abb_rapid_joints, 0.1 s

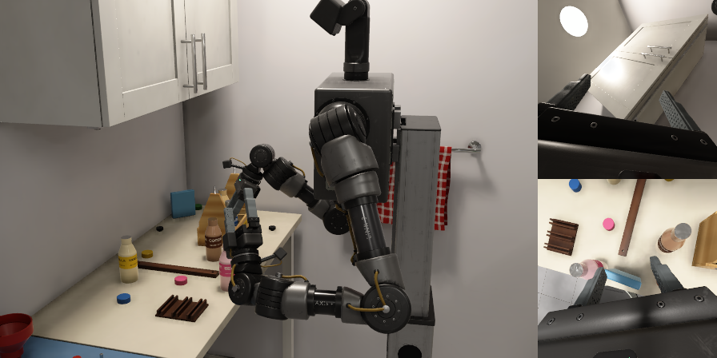R joints 2 2 -15 134 16 -107 160, 441 -180 203, 46 17 -87, 36 -93 1, 70. L joints -25 22 9 121 -31 63 111, 303 239 380, 26 -59 77, 56 -55 -62, 110. Torso joints 935. Base. Camera -49 1524 824, 20 -94 -28, -98 -21 -1
T_ROB_R: MoveAbsJ [2.3,1.8,-15.0,134.4,15.9,-107.3,160.5], vmax, fine, tool0;
T_ROB_R: g_MoveTo 69.8;
T_ROB_L: MoveAbsJ [-25.2,21.7,9.0,120.7,-31.0,63.3,111.4], vmax, fine, tool0;
T_ROB_L: g_MoveTo 110.0;
Set_torso [935.4];
Set_base [0.0,0.0,0.0];

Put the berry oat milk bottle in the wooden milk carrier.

T_ROB_R: MoveAbsJ [2.8,0.1,-19.8,133.2,13.0,-106.6,163.6], vmax, fine, tool0;
Set_base [0.1,0.0,0.0];
